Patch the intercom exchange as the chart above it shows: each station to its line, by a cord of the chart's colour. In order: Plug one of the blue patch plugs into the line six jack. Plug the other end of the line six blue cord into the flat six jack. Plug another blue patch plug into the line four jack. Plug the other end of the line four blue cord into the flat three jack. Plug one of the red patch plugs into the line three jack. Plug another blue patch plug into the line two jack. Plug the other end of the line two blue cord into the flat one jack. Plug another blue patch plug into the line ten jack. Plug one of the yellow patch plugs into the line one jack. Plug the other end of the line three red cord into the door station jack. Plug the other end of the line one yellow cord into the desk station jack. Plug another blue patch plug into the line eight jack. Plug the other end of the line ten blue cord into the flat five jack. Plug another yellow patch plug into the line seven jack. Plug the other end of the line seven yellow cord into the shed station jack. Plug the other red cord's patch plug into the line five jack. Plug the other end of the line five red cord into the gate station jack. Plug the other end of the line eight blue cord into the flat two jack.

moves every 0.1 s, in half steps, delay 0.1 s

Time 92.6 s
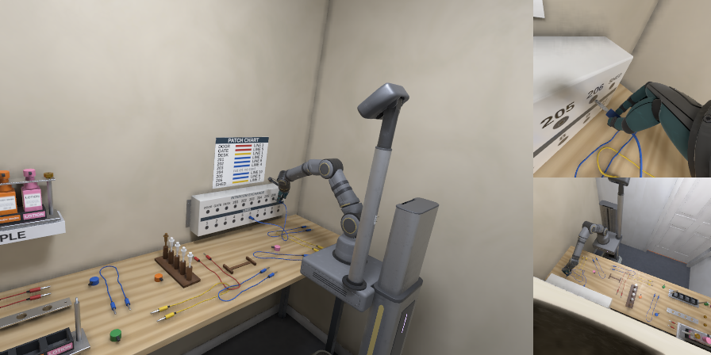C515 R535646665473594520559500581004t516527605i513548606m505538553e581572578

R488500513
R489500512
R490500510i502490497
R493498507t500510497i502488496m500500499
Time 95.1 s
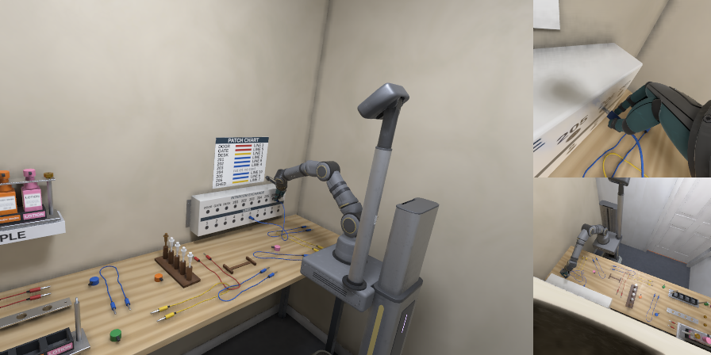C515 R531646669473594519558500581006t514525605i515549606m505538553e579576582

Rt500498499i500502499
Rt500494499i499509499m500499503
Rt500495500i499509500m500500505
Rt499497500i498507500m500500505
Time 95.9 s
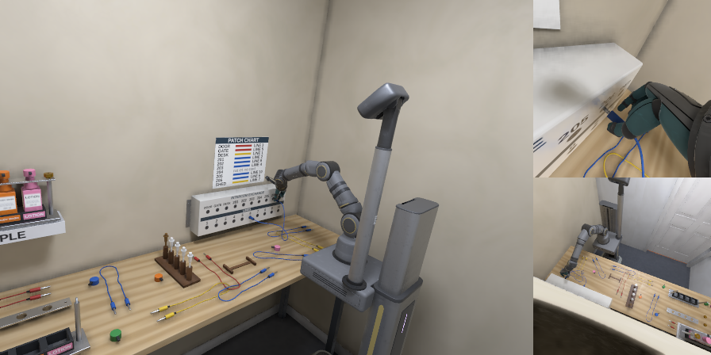C515 R531646669473594520559500581015t513520604i513559605m505537561e579576581

R519506474525520529500
R519508474528522532500
R518508476529524533500
R515508478526522531500
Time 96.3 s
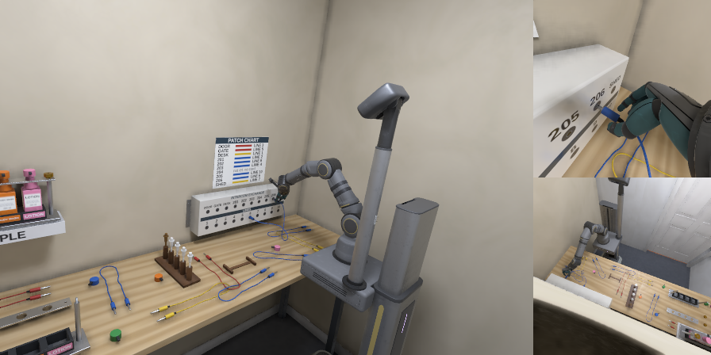C515 R534647666462585536567498574015t513520604i513559605m505537562e578571576

R510504484517516522500
hold
hold
hold
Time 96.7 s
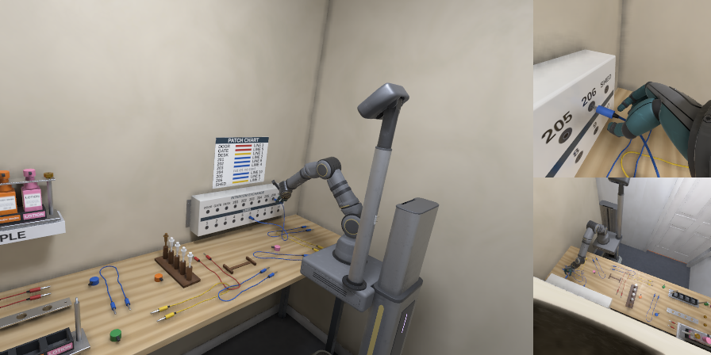C515 R535648664456577547573500568015t513520604i513559605m505537562e576570571

R501500501
hold
Rt500503500i500495500
R501500501t500504500
Ri500494500
Rt500503501i500494500
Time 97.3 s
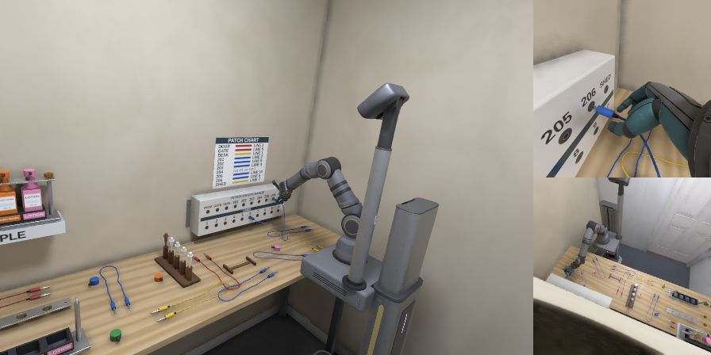C515 R535648664456577547573500568011t513522604i513555606m505537562e576570570

Rt500503500i500494500
Rt500504500i501494500
Rt500505500i501494500
Ri501494499
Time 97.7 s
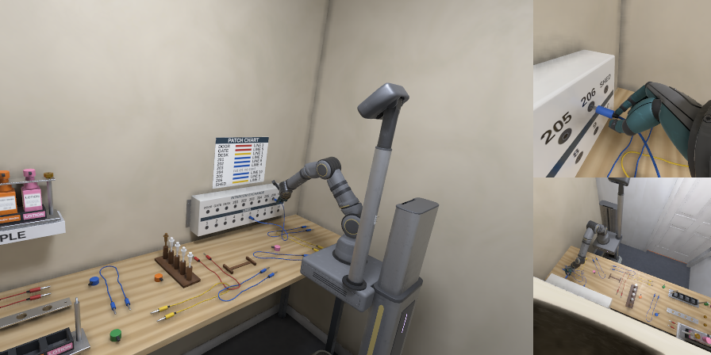C515 R535648664456577547573500568004t513526604i513548606m505537562e576570570

Rt500505500i500498499
Rt500505500
Rt500505498i501493498
Rt501510496i503485495m500500498
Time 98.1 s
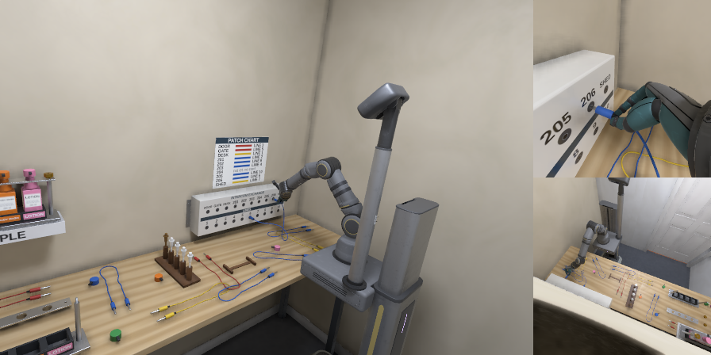C515 R535648664456577547573500568000t513530605i513547606m505537562e576570570

Rt502517493i504479492m500500497
Ri503480491
R497500503t501516494i502482492m500500497
R493500507t501511496i502488495
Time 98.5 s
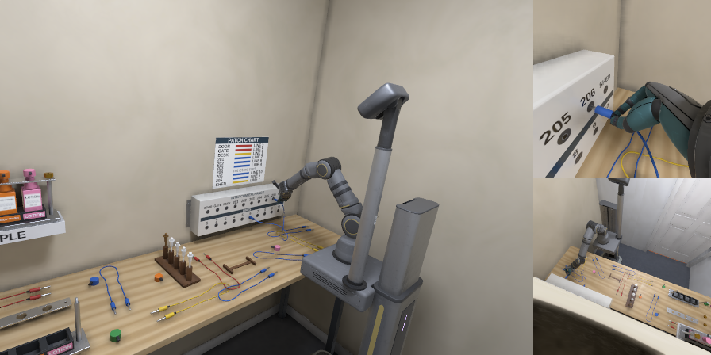C515 R535648664456577547573500568000t513531604i514544606m505537559e576570570

R488500513t501508498i502491497m500500497
R483500517t501510497i502489496
R479500522t502512496i503486494m500500498
R476498525t502514495i502484493m500500498
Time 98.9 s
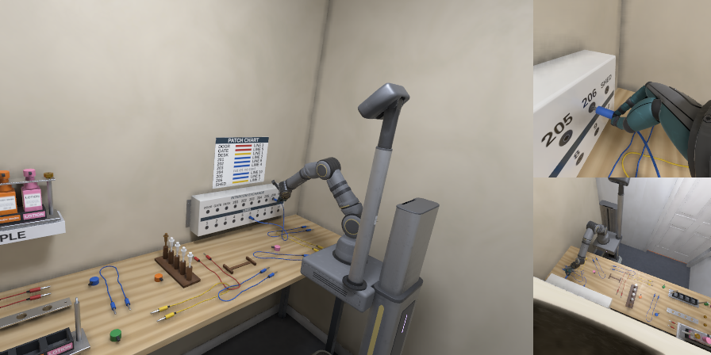C515 R535648665457577547574500568000t512530604i514544606m505537556e576571571

R474500525t502516494i500483492m500500498
R472498520t502519493i498484492m500500498
Rt503520493i500483492m500501498
hold
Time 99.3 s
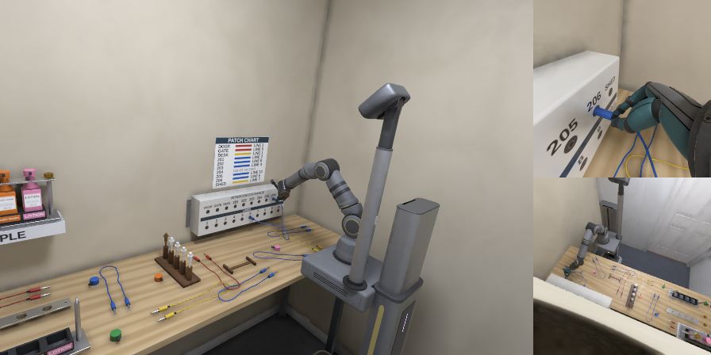C515 R533648667457577547574500567000t510530604i515542605m506537554e575572573

hold
hold
R493502502i504481491
R500502494t505514495i502487494m500499502
R503502491t504502499i500501499m500499506
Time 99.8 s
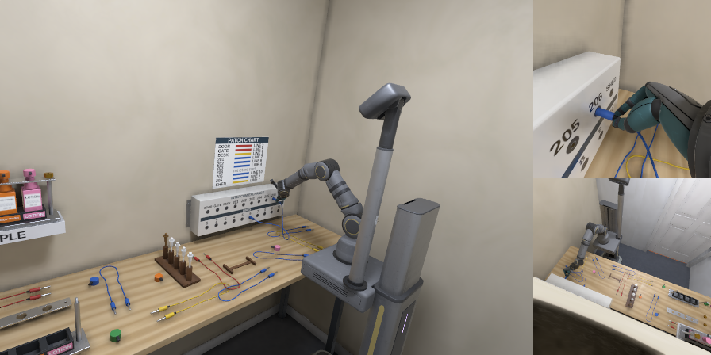C515 R533647668457577547574500567000t509530604i514543605m506538553e575573573

R500498492t503492500i497513500
R501490490t501490500i494516500m500499507
R511484486500498500500t501490500i497515499m500500505
R524478475499492499500t500495500i498507500m500500503
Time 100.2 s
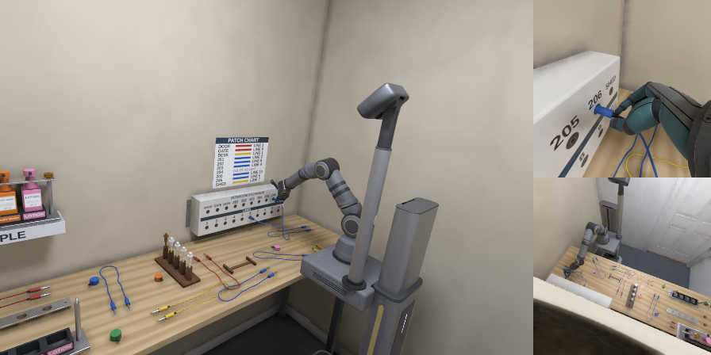C515 R533648666456577547573500568007t513525605i514553606m506537559e575571572

R532476467497482494500i499501500
R539480457494466489500
R541486448493450485500
R543494444490438482500
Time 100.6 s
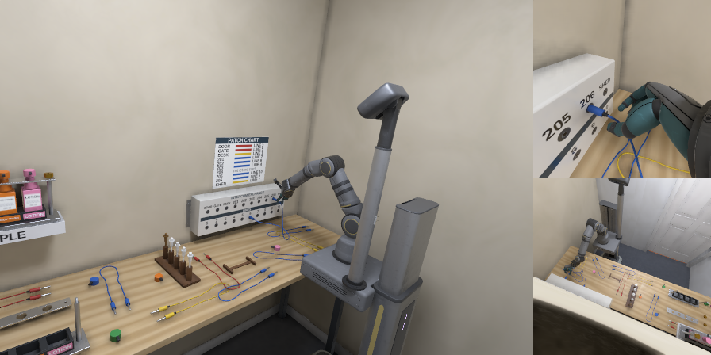C515 R537644662455578543568499573016t513520604i512559605m506537562e580566568

R540502441491428480500
R534510441491424480500
R527514443491422480500
R522518451493430482500e551486499
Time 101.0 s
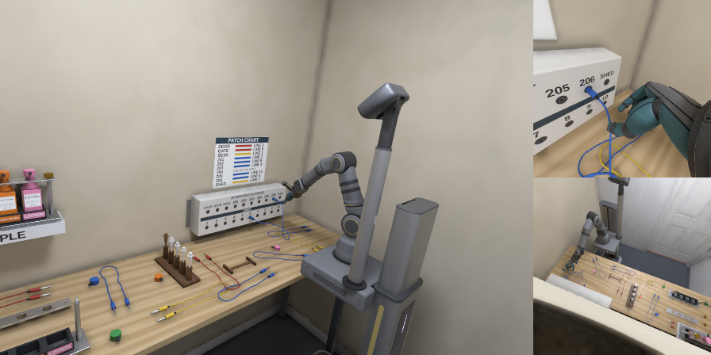C515 R543644652451584523538497592016t513520605i512559605m506537562e591560563

R516516460493440485500e553492512
R513514469495450487500
R512514473497450489500
R511516469498442487500e526500514
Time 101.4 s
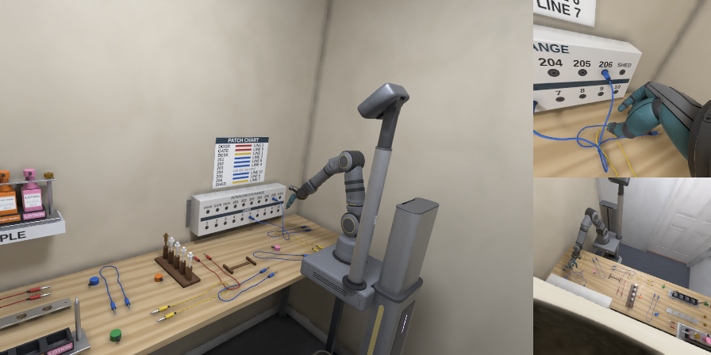C515 R545647645455589503504499600016t513520605i512559605m506537562e598558563

R511520466497430486500e517504514
R509520462497424486500e507506515
R510522460498420484500
R510522460498420484500
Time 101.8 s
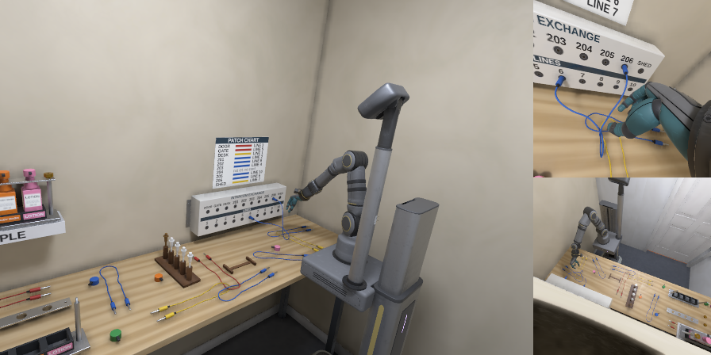C515 R547649639463592488471501596016t513520605i512559605m506537562e602558565

R510524460500418486500
R509522462498418487500
R508522460500418489500
R509522462500418489500
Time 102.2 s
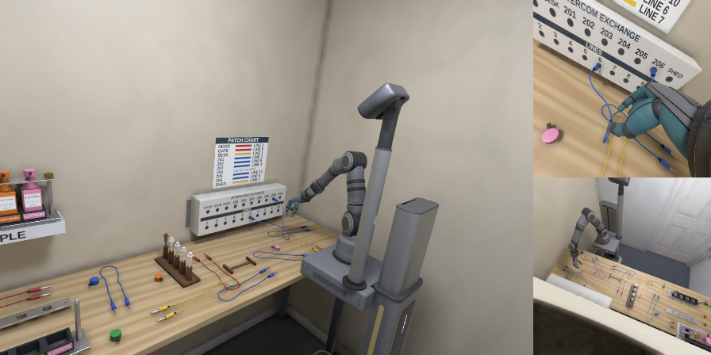C515 R549653632479594475433505574016t513520605i512559605m506537562e602560570

R508522460500418489500
R508522460500418489500
R506520462501418490500
R506520462501418490500
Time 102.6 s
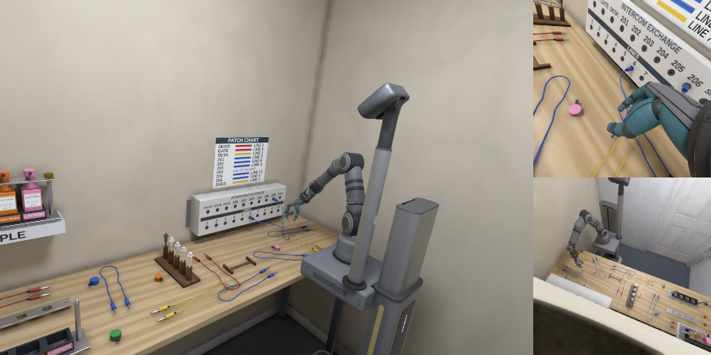C515 R551656626497595470408510539016t513520605i512559605m506537562e601562575

R506520462500416492500
R508520460498418490500
R508520460496418490500
R506520459496418490500
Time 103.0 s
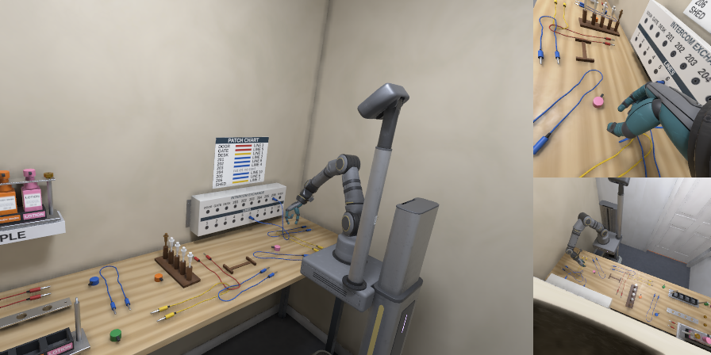C515 R552660620515595473401514496016t513520605i512559605m506537562e599566580

R508522457494418492500
R508522457493418490500
R509522456490418490500
R510524457488418489500
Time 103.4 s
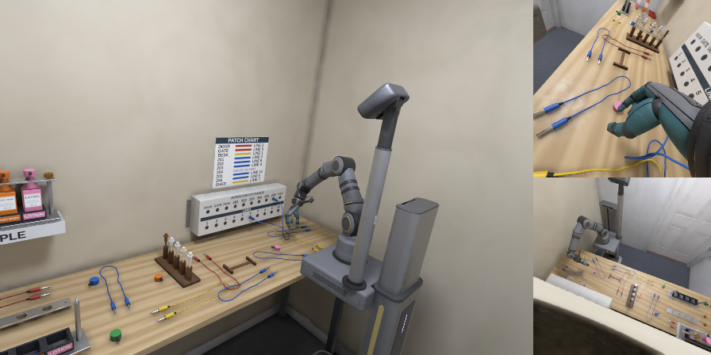C515 R554663613530593480413518454016t513520605i512559605m506537562e595569583

R512526456487420488500
R512526456483420486500
R513528454481420485500
R513532454477422484500
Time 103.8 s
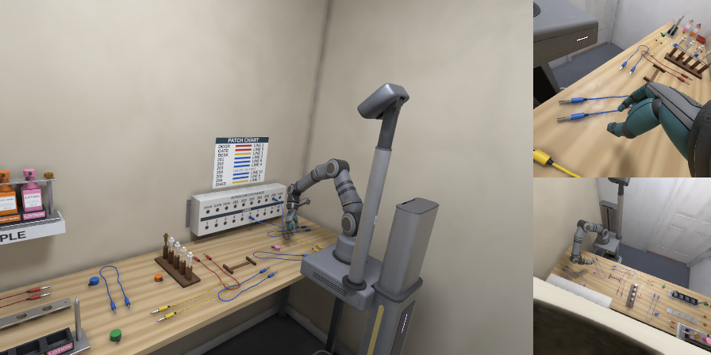C515 R556667607542590490442518420016t513520605i512559605m506537562e589574586

R515538456476426482500
R516540460474432481500
R521544467476440482500
R522546474478452485500
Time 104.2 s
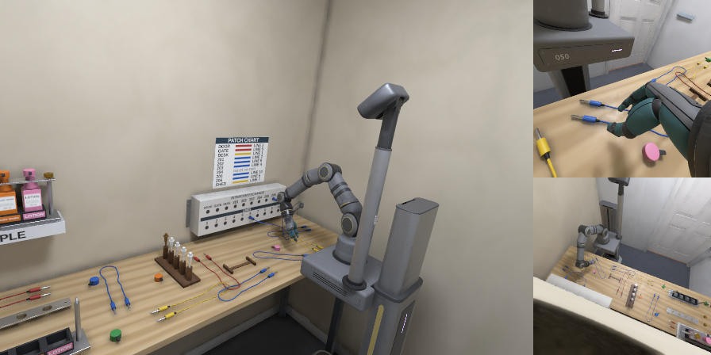C515 R558672600552585499480510403016t513520605i512559605m506537562e582580588

R524546481483466489500
R521542490
R518534495
R513522498
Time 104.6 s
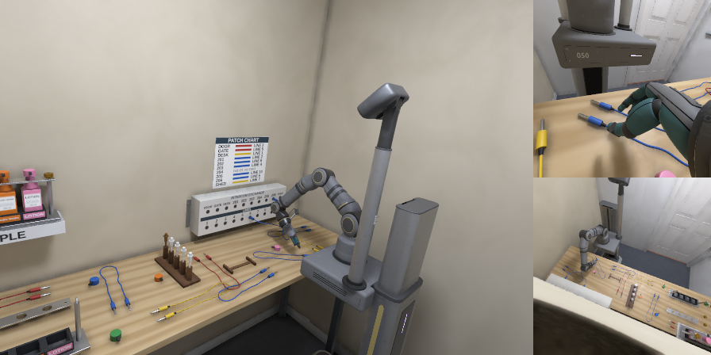C515 R562679596558581502503501400016t513520605i512559605m506537562e577587590

R508512500499500499500
R503504500
hold
hold
